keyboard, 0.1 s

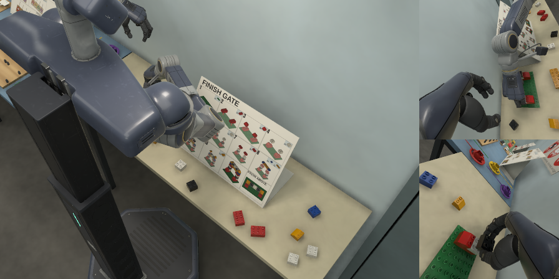R -220 1236 1190, 12 99 12, -75 1 66, 26, tips 15 26 124, 24 67 125, 7 67 125, -10 43 56, -22 41 51. L -275 1017 1246, 0 100 0, -97 0 22, 42, tips 15 -18 125, 24 -75 125, 6 -75 125, -10 -41 66, -21 -39 59. Base. Camera 1328, 0 80 60, 100 1 0

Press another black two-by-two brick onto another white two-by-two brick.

R> f2 x15
